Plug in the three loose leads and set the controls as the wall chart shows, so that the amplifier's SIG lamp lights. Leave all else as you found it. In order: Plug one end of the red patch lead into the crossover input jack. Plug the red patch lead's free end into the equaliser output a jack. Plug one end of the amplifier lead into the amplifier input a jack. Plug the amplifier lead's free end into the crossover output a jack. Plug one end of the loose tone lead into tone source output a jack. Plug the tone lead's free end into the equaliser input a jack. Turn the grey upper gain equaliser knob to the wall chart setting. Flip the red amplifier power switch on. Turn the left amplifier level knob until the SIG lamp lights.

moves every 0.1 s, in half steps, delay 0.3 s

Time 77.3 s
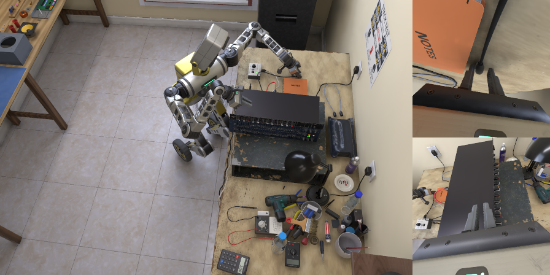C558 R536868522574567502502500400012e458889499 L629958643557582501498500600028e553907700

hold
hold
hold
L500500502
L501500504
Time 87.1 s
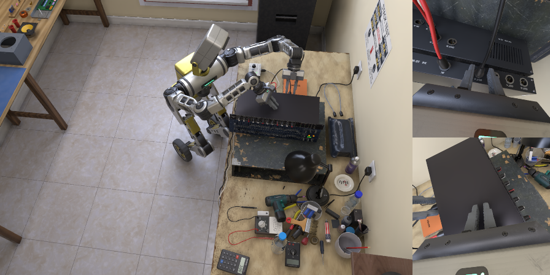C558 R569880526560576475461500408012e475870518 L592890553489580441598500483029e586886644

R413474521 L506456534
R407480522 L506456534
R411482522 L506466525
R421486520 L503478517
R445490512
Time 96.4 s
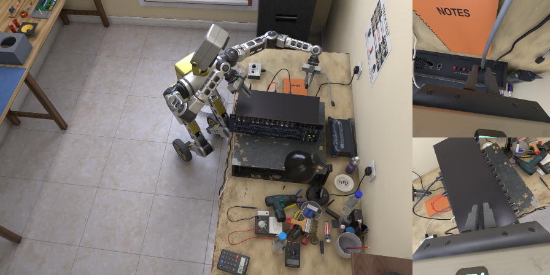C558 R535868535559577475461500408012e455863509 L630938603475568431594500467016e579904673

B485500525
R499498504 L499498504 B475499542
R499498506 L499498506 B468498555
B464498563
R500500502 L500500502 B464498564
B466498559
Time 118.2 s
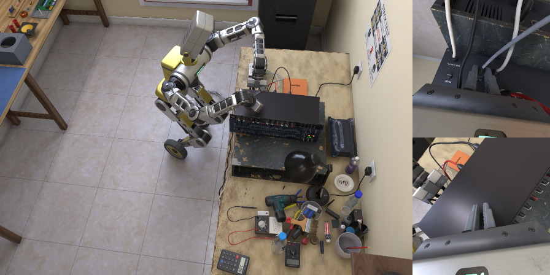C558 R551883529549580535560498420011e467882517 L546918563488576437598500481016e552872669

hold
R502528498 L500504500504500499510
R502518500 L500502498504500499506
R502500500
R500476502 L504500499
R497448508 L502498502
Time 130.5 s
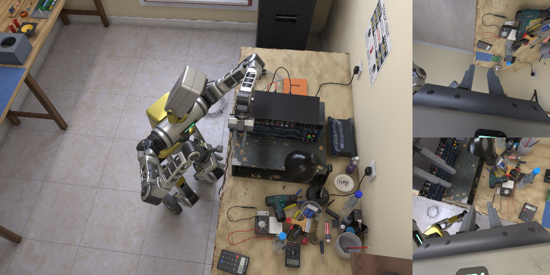C558 R505843429553582521536500407026e432849394 L522848454492577437599500488029e538827557

B516501576
B516501573
B515501569
B513501564
B512501559
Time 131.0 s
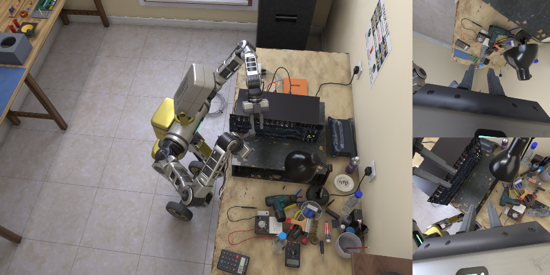C558 R534843448545582535562500422026e474849392 L543848476511577437599500517029e528827579

B511501554
L500500498 B511501549
B509500544
R498500498 B508500537
B506500530
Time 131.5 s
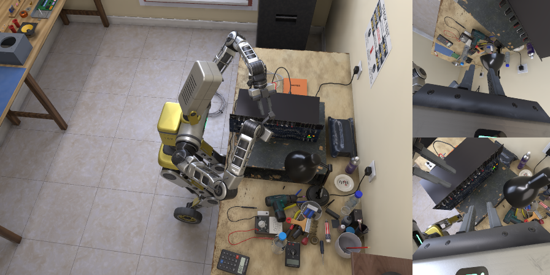C558 R551843467536582544578500437026e505849400 L553848497524577441592500538029e517827594

B505500524
B504500518
R500500498 L498500498500502500500 B503500511
hold
hold
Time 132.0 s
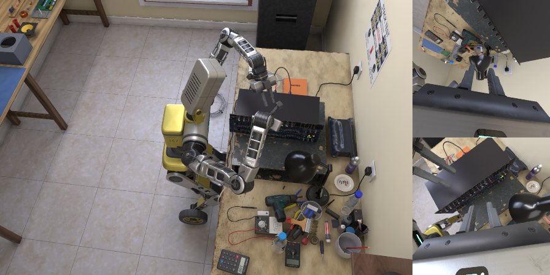C558 R558843478531582548584500446026e519849406 L557848507530577444588500548029e510827600

hold
hold
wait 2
R499504504502496498500
R500510512505488497500
R500516520509480498500e498514489
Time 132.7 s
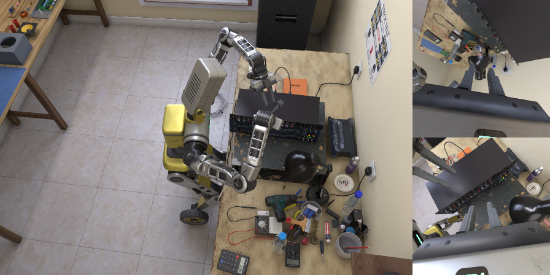C558 R558843478531582548584500446026e520850406 L557848508530577444588500548029e510827600

R499520526513474494500e497520485
R496524532518470491500e497532481
R491526537524466490500e499540482
R490526541528464489500e494542477
R488526543533464486500e492546476
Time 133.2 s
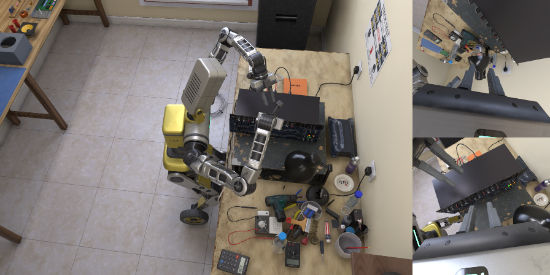C558 R558847484524575561593500464026e520855403 L557848508530577444588500548029e510827600

R484524542538466483500e489552474
R485520538544470482500e485554473
R488514532547476478500e481556472
R491512525549484476500e475556471
R497510518549494478500e469552470
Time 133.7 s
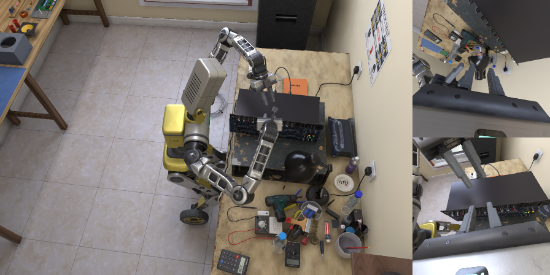C558 R554854495509548587600492494026e518868397 L557848508530577444588500548029e510827600

R505510507548504480500e468552474
R515512497544514480500e466548475
R523518486540524483500e460546474
R529524477533534486500e458536476
R532536469525540488500e457532478
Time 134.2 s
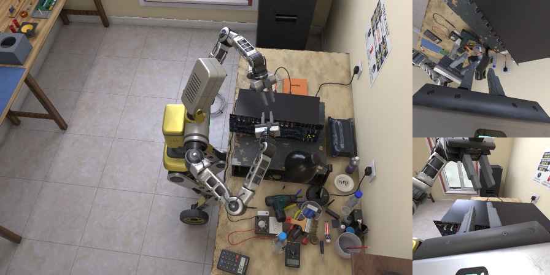C558 R555858499513504599596474489026e510882389 L557849508530577444588500548029e510828600

R535546464514542492500e459530480
R533552461507542497500
R528556460500540498500e464518485
R524560460496538501500e466514486
R519564461491536504500e470506486
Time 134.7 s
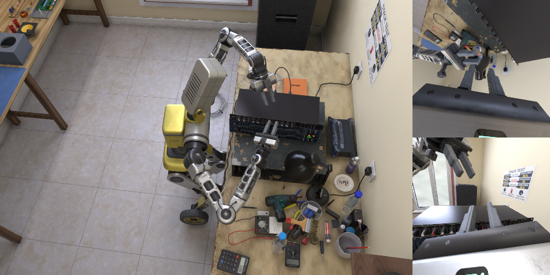C558 R563868490546483587582471451026e498890384 L557848508530577444588500548029e510827600

R512556466489530504500e476504489
R507546473489522506500e481502492
R504536478491516506500e485504495
R503524484493510503500
R501514492496506501500
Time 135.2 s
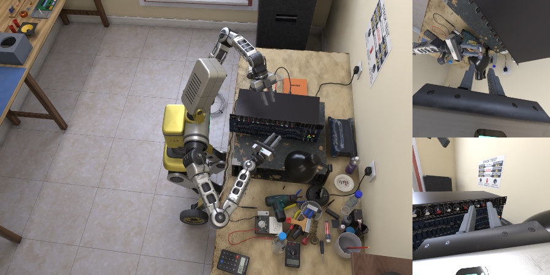C558 R567883481570491571565469431026e491893381 L557848508530577444588500548029e510827600

hold
hold
hold
R504512499500502500500
R513528498500504500500
R525554496502508500500
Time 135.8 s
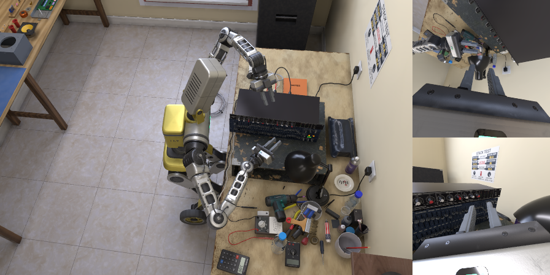C558 R568887479574494567562468429026e489893380 L557848508530577444588500548029e510827600

R535574496502510500500
R542572502500510500500
R549558511500508500500
R553534524500506500500
R555512534
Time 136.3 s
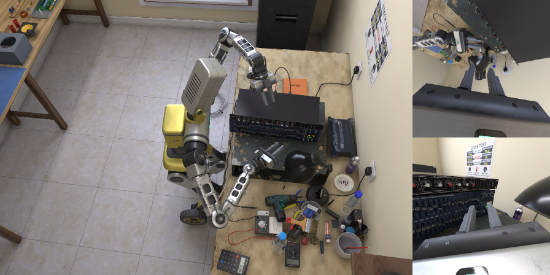C558 R575901478579494562557468424026e490905385 L557848508530577444588500548029e510827600

R556500541
R556496541
R552494540
R546496535
R534498525
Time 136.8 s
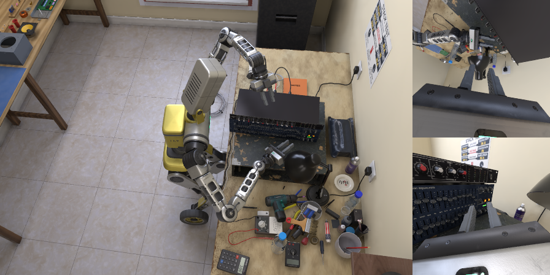C558 R590905487580494560555468423026e504911396 L557848508530577444588500548029e510827600

R519500516
R509498508
hold
R500500498
hold
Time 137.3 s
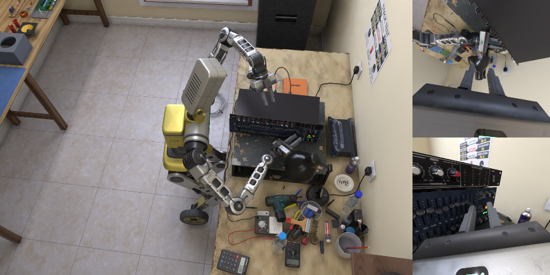C558 R598905494580494560555468423026e511911403 L557848508530577444588500548029e510827600

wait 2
R502500500495500495495
R504500501488502488500
R506498501476504477500
R506498501465506469500
R508496501460508464500
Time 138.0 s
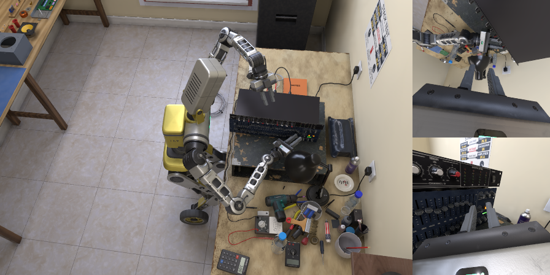C558 R599905493580493559553463424021e511911403 L557848508530577444588500548029e510827600

R510496502458508462500
R509496504457506460500
R508494503455506459500
R508496503455508459500
R510496502455508459500
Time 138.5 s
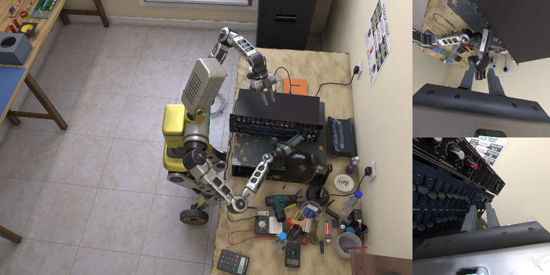C558 R601904494581488558529423443021e514909404 L557848508530577444588500548029e510827600

R510496502455508459500
R508498501455508459500
R508496503458506462500
R511496506462506465500
R513496508471504472500
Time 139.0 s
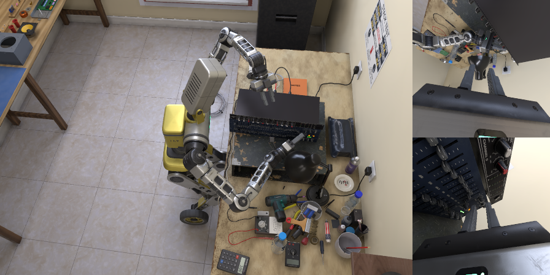C558 R603903495579482559491402482021e516906405 L557848508530577444588500548029e510827600

R514496511481502484500
R516496511491502492500
R516494513
R512496510
R507498505500500502479
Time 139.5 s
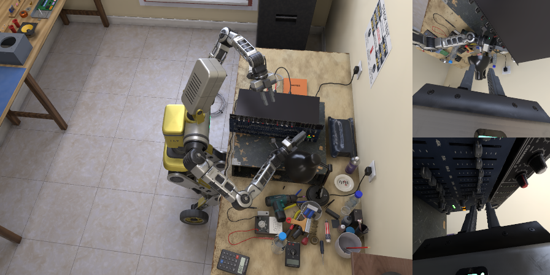C558 R607902497577479561469405506021e520904408 L557848508530577444588500548029e510827600

R504500503
hold
hold
hold
R502500500503500507500
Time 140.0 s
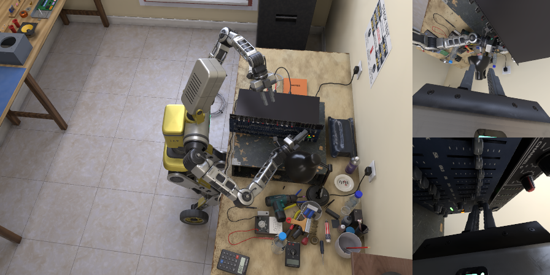C558 R608901498577480560470405506011e521904409 L557848508530577444588500548029e510827600

R502500500503500515500
R502500500506500525500
R502502502507500538500e521426488
R502502502509500548500e528386491
R502502502509500552500e524376500
R502504502509500552500
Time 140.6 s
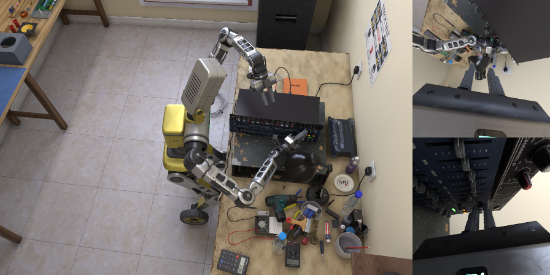C558 R608901498580492560488401502011e523895407 L557848508530577444588500548029e510827600

R502504502511500553500
R502504502511500549500
R502504502509500542500
R502504502506500532500
R502502502503500519510
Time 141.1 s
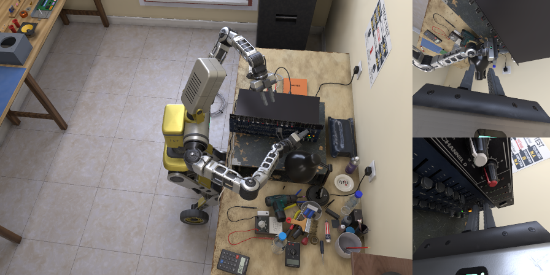C558 R608901498576525560535407494011e527866409 L557848508530577444588500548029e510827601

R500502502502500509500
R500502500
R498500498499500494500
R500498498497500485500
R500500500494500475500
